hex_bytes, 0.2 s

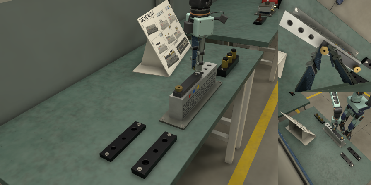R 193 415 891, 0 100 0, 26 0 -96, 22. Base. Camera 1410, -3 51 86, 100 5 0

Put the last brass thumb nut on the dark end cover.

7FC7FF843800800800E4A800800800
